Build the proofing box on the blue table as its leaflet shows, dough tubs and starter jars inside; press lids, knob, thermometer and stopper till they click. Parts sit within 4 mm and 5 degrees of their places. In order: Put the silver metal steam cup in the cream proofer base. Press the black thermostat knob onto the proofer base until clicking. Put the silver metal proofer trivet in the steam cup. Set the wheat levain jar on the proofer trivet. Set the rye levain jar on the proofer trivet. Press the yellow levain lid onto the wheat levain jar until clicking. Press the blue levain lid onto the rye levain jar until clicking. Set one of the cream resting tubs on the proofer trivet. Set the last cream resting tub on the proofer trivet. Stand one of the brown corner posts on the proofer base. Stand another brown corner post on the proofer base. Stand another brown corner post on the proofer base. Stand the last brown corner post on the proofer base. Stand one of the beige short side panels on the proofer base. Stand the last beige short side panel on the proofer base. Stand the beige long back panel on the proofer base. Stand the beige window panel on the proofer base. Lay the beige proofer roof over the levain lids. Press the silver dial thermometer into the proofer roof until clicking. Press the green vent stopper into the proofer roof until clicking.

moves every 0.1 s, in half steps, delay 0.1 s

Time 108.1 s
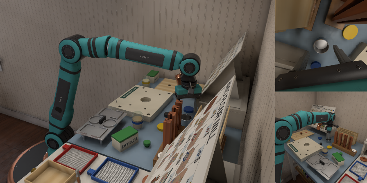C526 R551640477500600500401500485075

hold
hold
R497496503
R497494503
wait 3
R499510501
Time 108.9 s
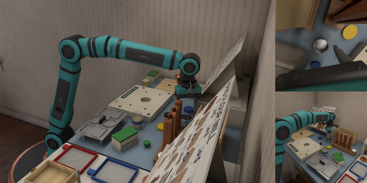C526 R551639477500600500401500485075

R499524501
R499542501
R499548501
R499544501
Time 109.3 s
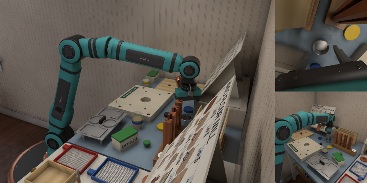C526 R551644477500600500401500485075

R497532503
hold
R499506501
hold
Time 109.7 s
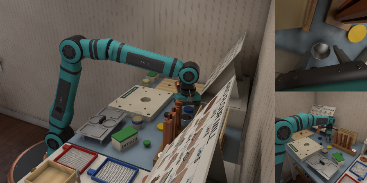C526 R551649477500600500401500485075

R497498500500500500460
R497498500500500500460
R499498501500500500460
R499498501500500500490
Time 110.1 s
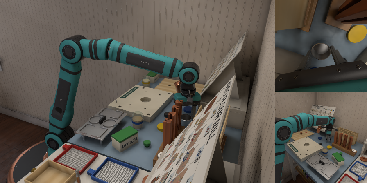C526 R550649477500600500401500485056

R499496501500500500490
R499486501500500500490
R499474501
R499462501
R499460501
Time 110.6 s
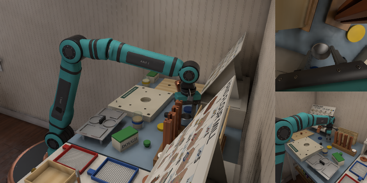C526 R551647477500600500401500485056

R499470501
hold
hold
hold
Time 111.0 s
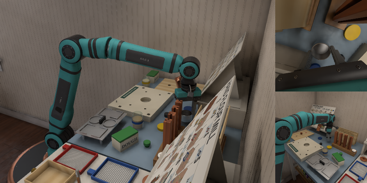C526 R551643477500600500401500485056

hold
R497480503499504499500
R493460507499510499500
R479432522500522500500
R463414539500536500500
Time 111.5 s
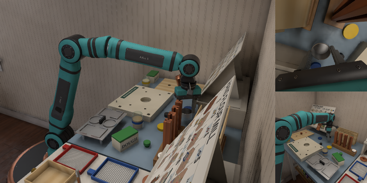C526 R550638478500600500400500491056

R442414564500552500500
R422422581500566500500
R410440592500578500500
R403456593500584500500
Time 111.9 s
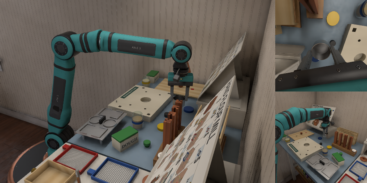C526 R541627487500600500402500519056

R402470591501586499500
R399480591501586499500
R398486592503586500500
R396492594503586500500
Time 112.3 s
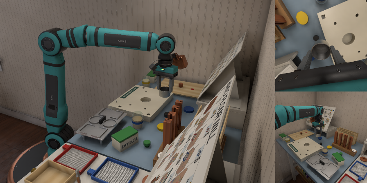C526 R525622502501600500422501563056

R399508597503582500500
R403526596500574500500
R422556581500558500500
R443578559500540500500
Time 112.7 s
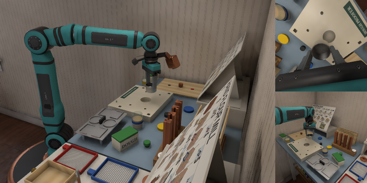C526 R507626519501600500461500592056

R467580535
R484568518500510500500
R493540507
R496520501
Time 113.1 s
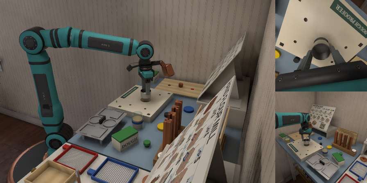C526 R504637524500600500470500595056

hold
R497500500501500499500
hold
hold
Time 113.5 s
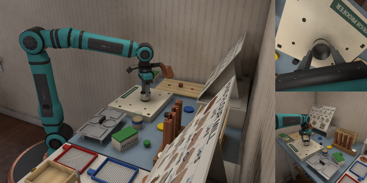C526 R503639524501600500470500595056

hold
hold
R499498499
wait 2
R499500499
R499502499
R499506499
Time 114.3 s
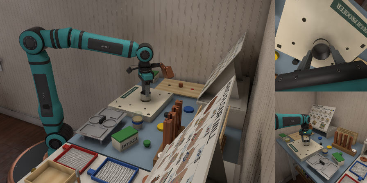C526 R503639524501600500470500595056

R499508499
R499510499
R497512500
R497512500
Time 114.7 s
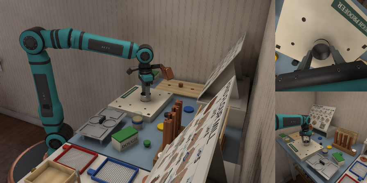C526 R504641524501600500470500595056

R497512500
R499512499
R500514500
R499514501
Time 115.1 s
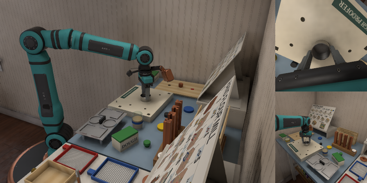C526 R504643523501600500470500595056

R497514500
R497512500
R497512500
R499510501
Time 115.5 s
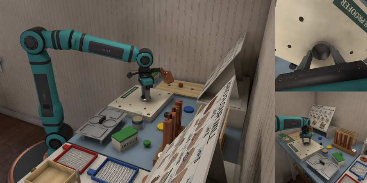C526 R503646523501600500470500595056

hold
hold
hold
R497498500500500500500
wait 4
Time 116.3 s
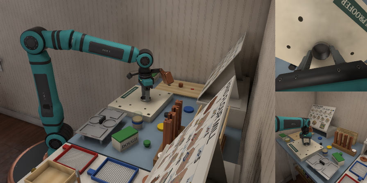C526 R503647524501600500470500595056

hold
hold
hold
R499498501500500500513
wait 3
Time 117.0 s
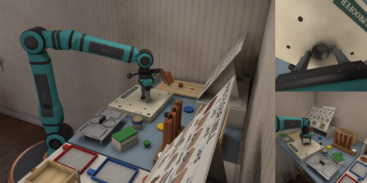C526 R503647524500600500470500595069

R499494499
R499480499
R503466494500504500500
R518454478500516500500
R536454457500532500495
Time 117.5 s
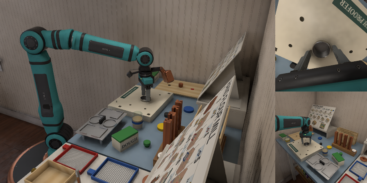C526 R504643523501600500471500596069

R559466431500552500500
R577480412500568500485
R587492400501580501500
R592498396500582500500
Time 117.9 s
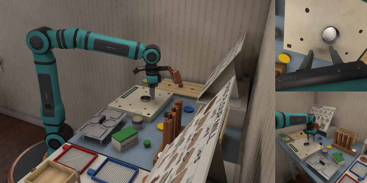C526 R514638512500600500500500600049

R587506400500576500500
R575514410497562500500
R551528437497542500500
R529536466499524499497
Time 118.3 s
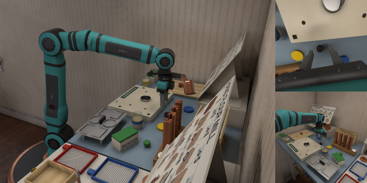C526 R528640497500600501540500592049

R511528488499510499497
hold
hold
R499500501
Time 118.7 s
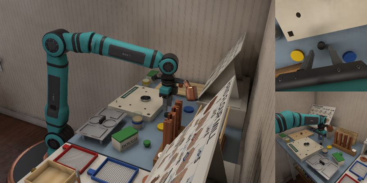C526 R530644494500600500547500588046

hold
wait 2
R497512500
R497526500
R499544501
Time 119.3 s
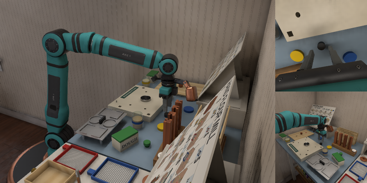C526 R530645494500600500547500589046

R499550501
R499546501
R499534501
R499518501
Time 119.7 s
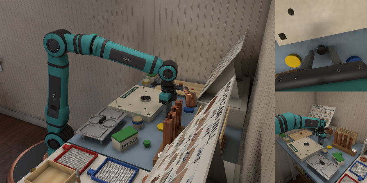C526 R530653494500600500547500589046

hold
hold
R497500500500500500460
R497498500500500500460
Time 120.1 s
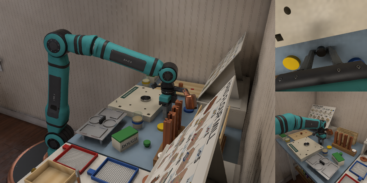C526 R530655494500600500547500589046

R497498500500500500460
R499498501500500500490
R499496501500500500490
R500486500500500500490
R500474500
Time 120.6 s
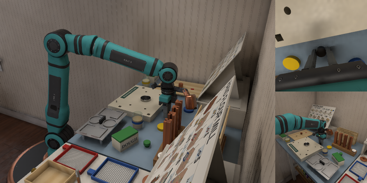C526 R530655494500600500547500589029

R497464500
R497462500
R499470501
R499482501
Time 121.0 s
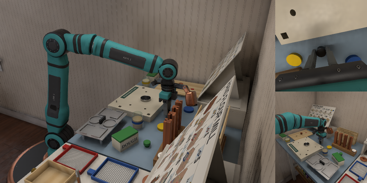C526 R530650494500600500547500589029

hold
hold
hold
R494480503
R483462505500498500500
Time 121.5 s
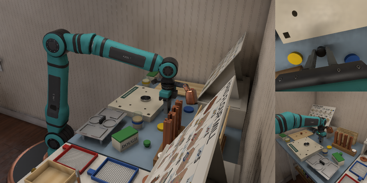C526 R530649494500600500547500589029

R451444517500494500500
R414436530500490500500
R376442545500486500500
R349456553500484500500
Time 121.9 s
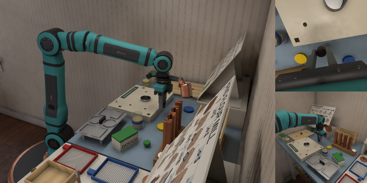C526 R522641497500600500543500590029

R334472558500480500500
R328484561500480500500
R326492560501478501500
R327500562501480501500
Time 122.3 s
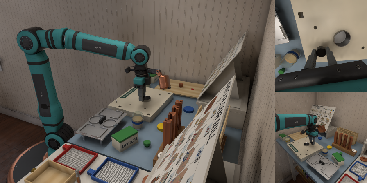C526 R495636506501600500533500594029

R334506558501482501500
R352512550501486501500
R392524538501490501500
R432532523
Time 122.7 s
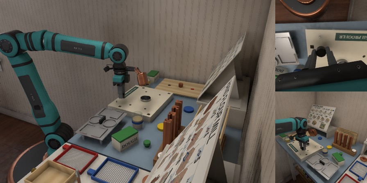C526 R469637515501600500524500597029

R470526511
R487514504
hold
hold
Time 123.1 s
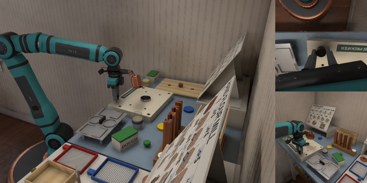C526 R464642517500600500522500597029

hold
R499498501
R499502501
R499504501
R499508501
R497510503
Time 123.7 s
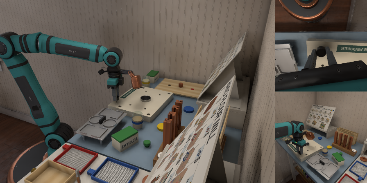C526 R464642517500600500522500597029

R496512501
R497514500
R497514500
R500514500
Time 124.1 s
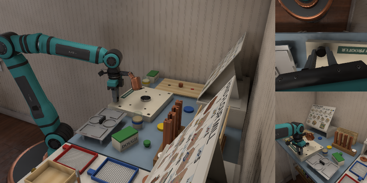C526 R463644517500600500522500597029

R499516501
R497512500
R497512500
R497514500
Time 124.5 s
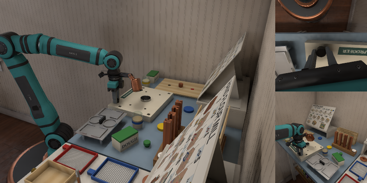C526 R464646517500600500522500597029

hold
hold
R497506500
R497502500500500500512
R497500500
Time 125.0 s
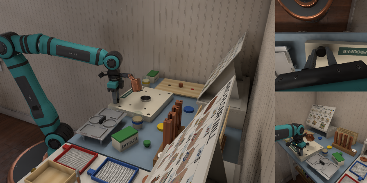C526 R464646517500600500522500597029

hold
hold
R499494501
R499480501
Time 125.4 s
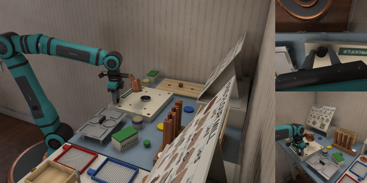C526 R463647517500600500522500597041

R497460497500496500500
R494432484500484500500
R490414466500468500500
R485414436500446500500
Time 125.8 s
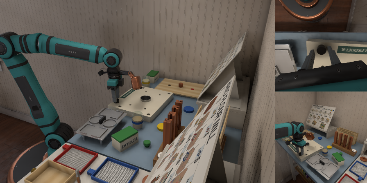C526 R463642517500600500520500598041

R479426408500428500493
R477446391500416500500
R475462385497410500488
R476476384497408500500
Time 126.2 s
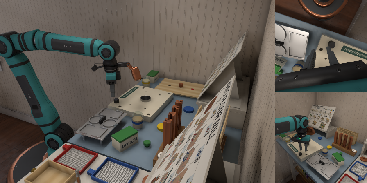C526 R461629504500600501484499599034

R476484384497406500500
R475490380499406501500
R474496378499408501500
R474502378499416501500
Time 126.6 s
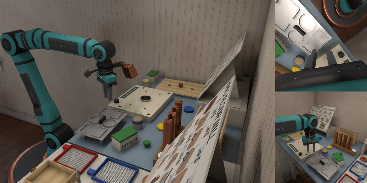C526 R457626485500600500437500577029

R476510387499428501500
R480522415499450501500
R487532450499472501500
R493528477
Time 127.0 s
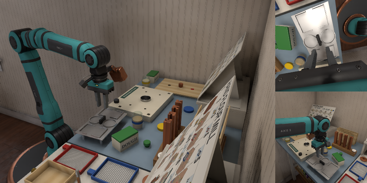C526 R454627467500600501410500544029

hold
hold
hold
hold
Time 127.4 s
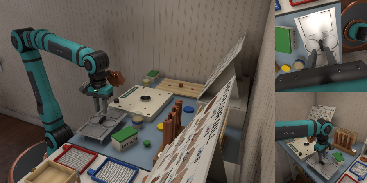C526 R453631464500600500408500540029

R499514501
R499530501
R497546500
R497554500
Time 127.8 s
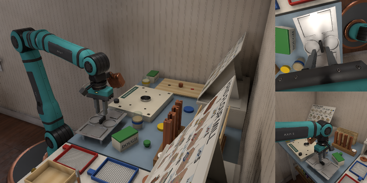C526 R453634464500600500408499540029

R497548500
R497536503
R499520501
hold
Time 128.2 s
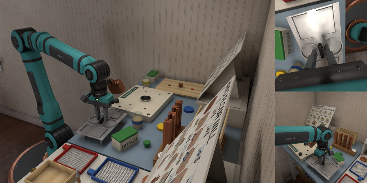C526 R453642464500600500408499540029

hold
R499498501499500499471
R499498501
hold
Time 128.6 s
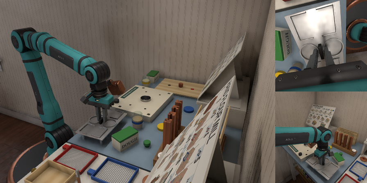C526 R453642464500600500408500540011

hold
R497496500
R497486500
R497474500
R499462501
R499460501
